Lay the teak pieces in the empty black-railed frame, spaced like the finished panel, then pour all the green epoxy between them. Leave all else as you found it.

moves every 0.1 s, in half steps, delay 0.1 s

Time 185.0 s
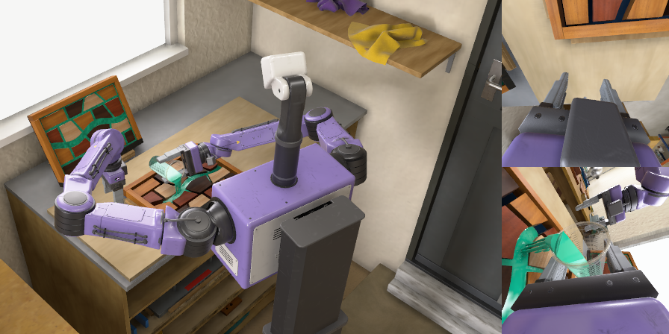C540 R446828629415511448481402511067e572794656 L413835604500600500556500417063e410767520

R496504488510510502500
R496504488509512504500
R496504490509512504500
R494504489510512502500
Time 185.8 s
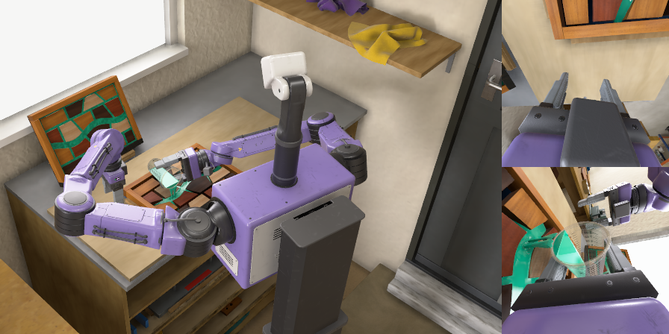C540 R444830626409514461484401502067e574799655 L413835604500600500556500417063e410767520

R492504493511514500500
R492504493511512500500
R494502493508510501500
hold
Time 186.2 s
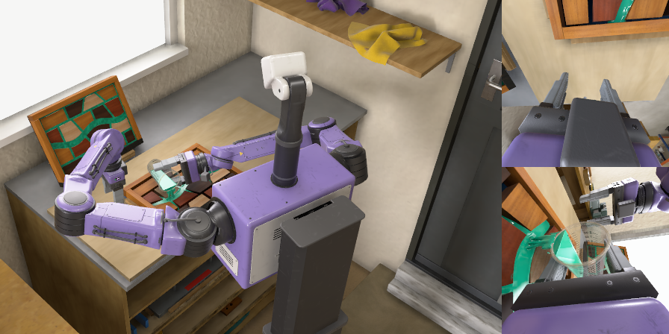C540 R442831625406516469484401498067e575802654 L413835604500600500556500417063e410767520

R498500499502502501500
hold
hold
hold
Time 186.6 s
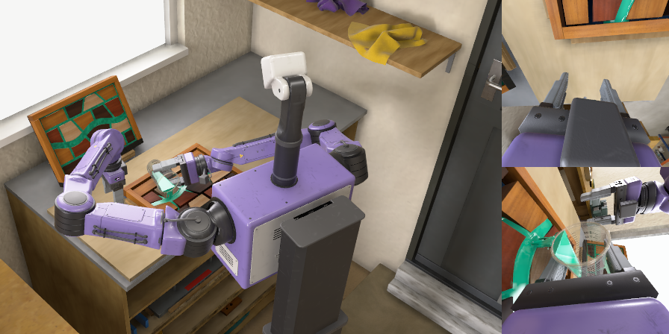C540 R442831625406516470485401496067e575803654 L413835604500600500556500417063e410767520

hold
R495502496506506500500
R492502493513510501500
R490504487520512499500
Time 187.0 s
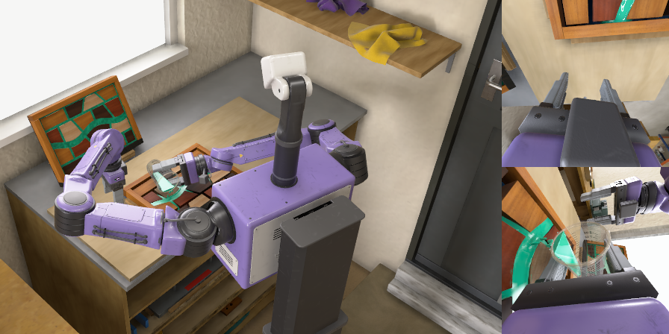C540 R442831624405516472485401495067e574804653 L413835604500600500556500417063e410767520

R489502489523510501500
R496502490526506500500
R501500492529504498500
R505500493531502497500
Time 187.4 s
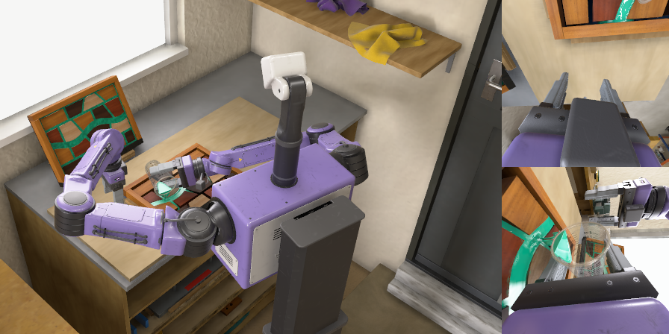C540 R440831622404519479484403484067e573805653 L413835603500600500556500417063e410767520

R507498494533502498500
R507498494532502500500
R507496494531502504500
R505494493527502507500
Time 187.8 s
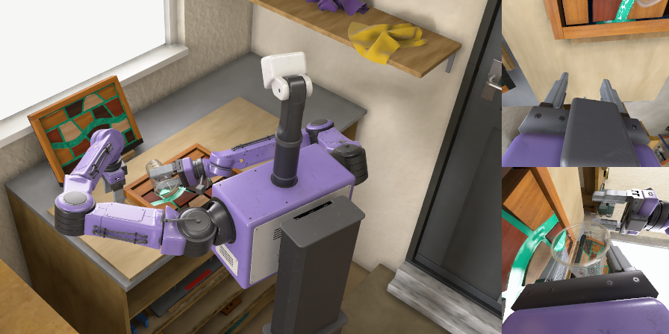C540 R441831621404523484483407467067e573803654 L413835604500600500556500417063e410767520

R505494493523502511500
R505492493519502512500
R506494496516500513500
R506494496513500511500
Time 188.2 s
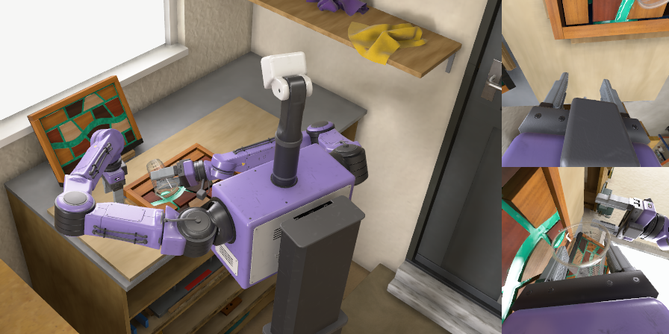C540 R442830620403520488487412455067e575806652 L413835604500600500556500417063e410767520

R503496497511500511500
R501496496
R501498498
hold
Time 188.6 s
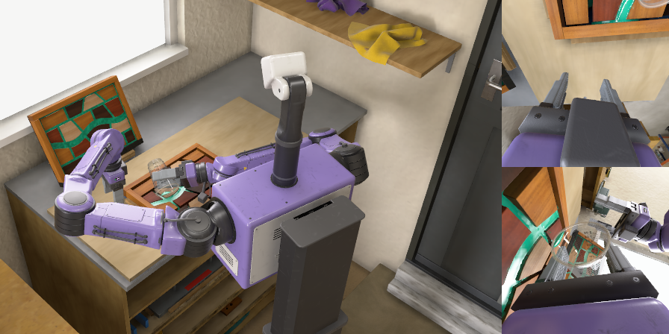C540 R442830620402516489492414450067e576810651 L413835604500600500556500417063e410767520

hold
hold
hold
hold
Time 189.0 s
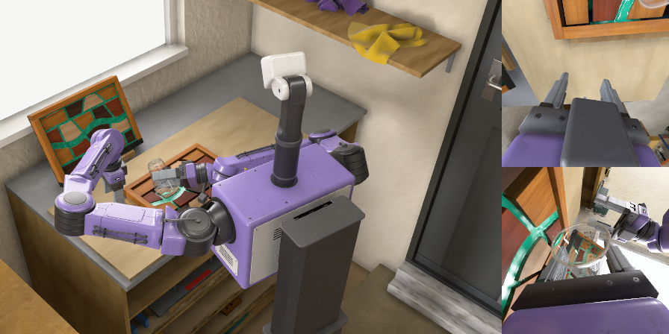C540 R442830620402516489492414450067e576810651 L413835604500600500556500417063e410767520

hold
hold
hold
hold
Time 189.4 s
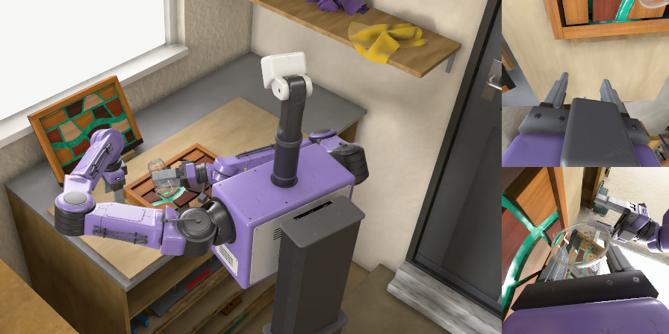C540 R442830620402516489492414450067e576810651 L413835604500600500556500417063e410767520

hold
hold
hold
hold
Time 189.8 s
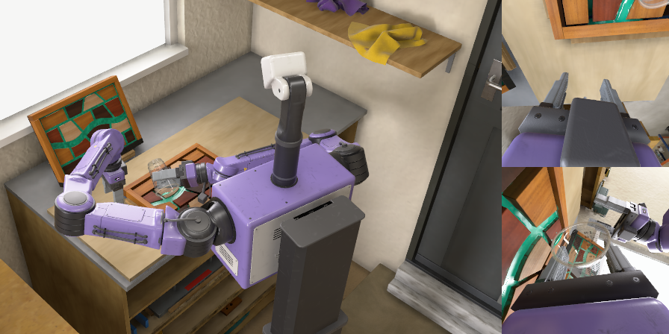C540 R442830620402516489492414450067e576810651 L413835604500600500556500417063e410767520

hold
hold
R499502504494500493500
R496506505485500488500
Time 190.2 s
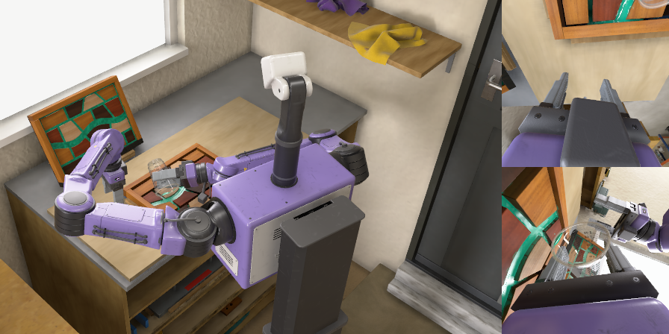C540 R442830620402516489492414450067e576810651 L413835604500600500556500417063e410767520

R492510510472498483500
R489512511460496482500
R489512513449496486500
R489508513442496494500
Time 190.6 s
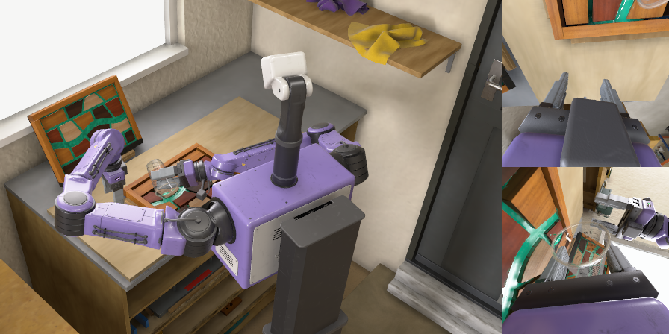C540 R441831621404522485485408464067e573804653 L413835604500600500556500417063e410767520

R490500513438498499500
R490492513435500502500
R489482513435504500500
R489478511438506499500
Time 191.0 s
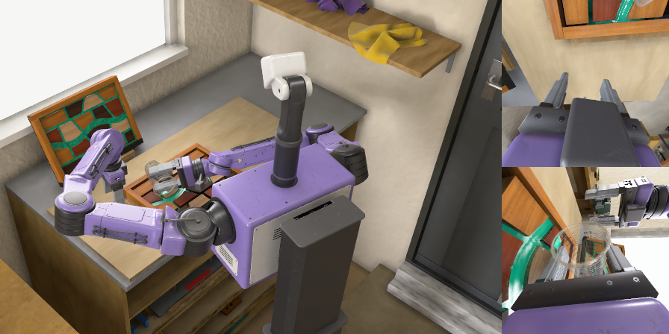C540 R439831623404516477484401497067e573808652 L413835604500600500556500417063e410767520

R490482509446506489500
R493492508452504481500
R494502509459502473500
R494506509461500469500
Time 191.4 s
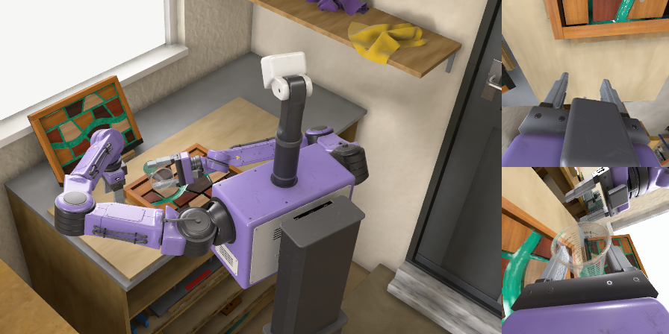C540 R438829625404515475479406527067e571804653 L413835604500600500556500417063e410767520

R497506507461500469500
R500500506462500470500
R505494509472500478500
R511488515483502484500
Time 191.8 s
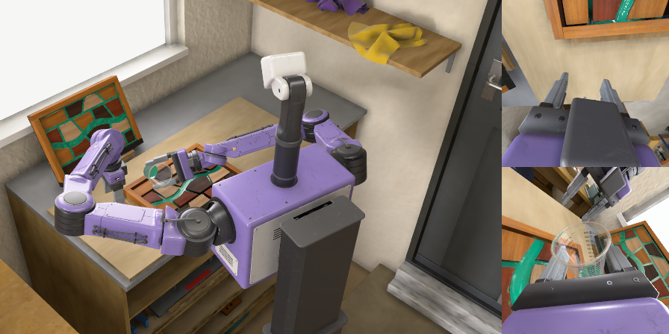C540 R437830626407524471464419546067e567790656 L413835604500600500556500417063e410767520

R519482523488502491500
R525478529491504494500
R531480536491504494500
R535486542490504494500
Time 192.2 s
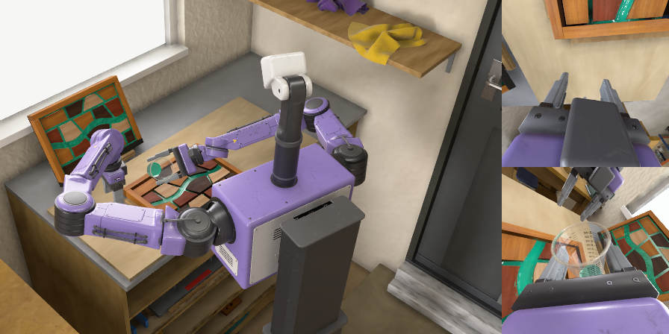C540 R440827629408527470461424552067e570784658 L413835604500600500556500417063e410767520

R539492548488504493500
R544496552488506493500
R549496556486506492500
R553496562484508491500
